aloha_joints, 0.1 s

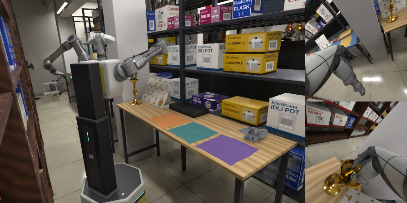R joints 106 36 -91 102 114 -37 -10, 571 128 276, 0 1 -100, 1 100 1, 17, tips 16 32 134, 26 65 135, 7 66 135, -11 47 60. L joints 136 75 94 102 -105 -84 -147, 100 652 269, 0 0 -100, -100 0 0, 104, tips 9 10 133, 25 -112 135, 7 -113 135, -11 -113 131. Torso joints 730. Base. Camera -986 -1153 597, 79 54 -28, 55 -83 -6
[2.377, 1.314, 1.634, 1.782, -1.829, -1.466, -2.574, 1.00, 0.009, 0.010, 0.133, 0.025, -0.112, 0.135, 0.007, -0.113, 0.135, -0.011, -0.113, 0.131, 1.852, 0.623, -1.587, 1.777, 1.992, -0.641, -0.179, 0.17, 0.016, 0.032, 0.134, 0.026, 0.065, 0.135, 0.007, 0.066, 0.135, -0.011, 0.047, 0.060, 0.730, 0.000, 0.000, 0.000]

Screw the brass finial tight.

[2.377, 1.314, 1.633, 1.781, -1.829, -1.467, -2.572, 1.00, 0.009, 0.010, 0.133, 0.025, -0.112, 0.135, 0.007, -0.113, 0.135, -0.011, -0.113, 0.131, 1.956, 0.621, -1.727, 1.841, 1.887, -0.508, 0.086, 0.02, 0.019, 0.068, 0.118, 0.023, 0.049, 0.128, 0.006, 0.048, 0.127, -0.011, 0.046, 0.061, 0.730, 0.000, 0.000, 0.000]
